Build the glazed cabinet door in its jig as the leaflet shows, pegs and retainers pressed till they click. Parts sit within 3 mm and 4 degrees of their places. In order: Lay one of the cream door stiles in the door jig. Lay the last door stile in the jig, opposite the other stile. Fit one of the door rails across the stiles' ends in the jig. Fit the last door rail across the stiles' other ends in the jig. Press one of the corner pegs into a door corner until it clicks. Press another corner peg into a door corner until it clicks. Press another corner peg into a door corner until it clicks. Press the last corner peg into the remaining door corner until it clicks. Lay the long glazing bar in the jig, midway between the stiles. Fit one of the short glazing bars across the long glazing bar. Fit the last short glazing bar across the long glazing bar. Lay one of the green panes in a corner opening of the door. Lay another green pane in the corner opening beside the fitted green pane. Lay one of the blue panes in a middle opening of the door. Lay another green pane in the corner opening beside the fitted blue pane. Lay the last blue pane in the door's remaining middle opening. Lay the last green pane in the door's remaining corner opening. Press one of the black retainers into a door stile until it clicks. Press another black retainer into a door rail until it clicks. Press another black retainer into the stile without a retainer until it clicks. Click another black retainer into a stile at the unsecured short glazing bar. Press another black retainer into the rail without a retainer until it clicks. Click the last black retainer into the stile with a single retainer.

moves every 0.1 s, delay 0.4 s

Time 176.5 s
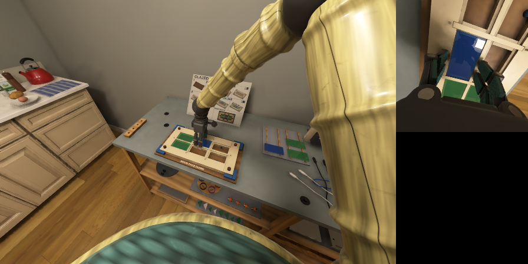C543 R499641387499600501463501407067e542495317

R556492500499473500500
R550497499499469500500e560508496
R543499500499467500500e558512496
R542500500499466500500e553514495
R541501500499467500500e550514493
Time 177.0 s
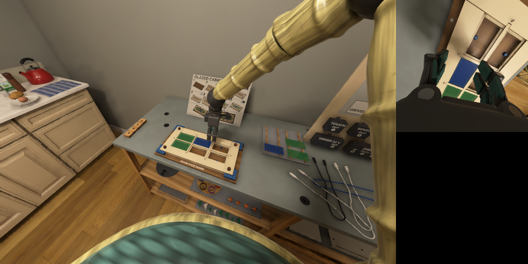C543 R519630387499600501484501401067e559488312

R541500500500467499500e549515492
R541500500500467499500e548516490
R541500500500467500500e545517489
R541500500500467500500e544518487
R541499500500467499500e542518486
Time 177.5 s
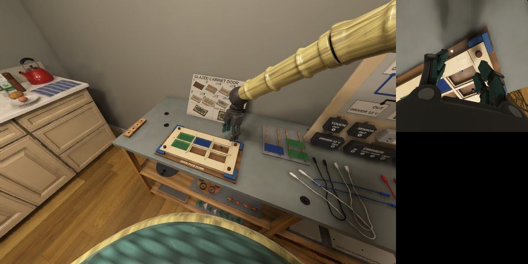C543 R545629387499600500550501413067e596496308

R541500499500466499500
R541500500500466500500
R541500500499467500500
R541500500500467499500e534520484
R541500501500467500500e533521483
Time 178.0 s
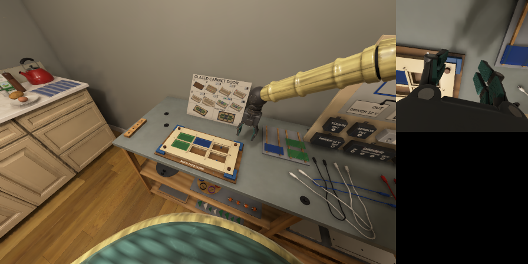C543 R568629387500600500592500460067e620506300

R541500500500467500500e530520483
R541500500500467500500e527519482
R541499500500467500500e525518482
R541500500500466500500e524518482
R541500501501466500500e522518483
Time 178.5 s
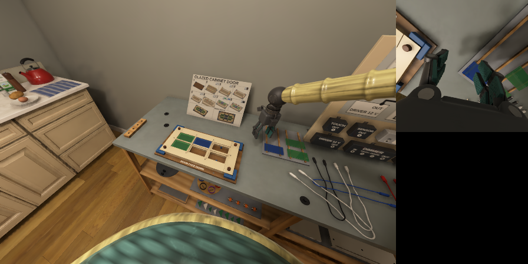C543 R591630387500600500598500522067e638517291

R543501500501467499500e521518483
R547502500500467499500e520519483
R550504500500471500500e518519485
R552510501500478500500e516520487
R544514500500486500500
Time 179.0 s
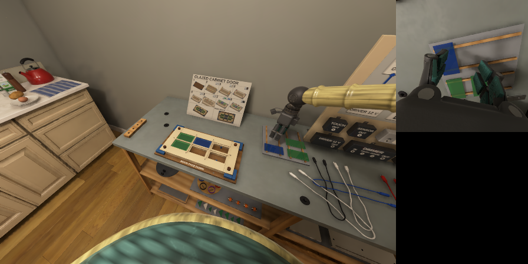C543 R612629387499600501570500571067e649525283

R530518500500493499500
R516516500
R506512500
R501507500501500500500
hold
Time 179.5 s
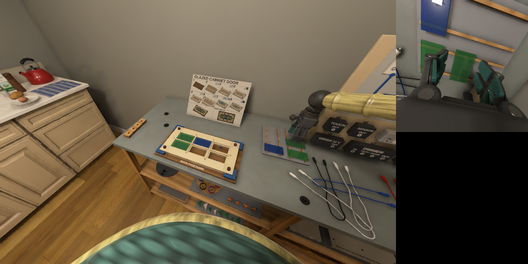C543 R638636387499600500535500594067e658537276

R499500500
hold
hold
hold
hold
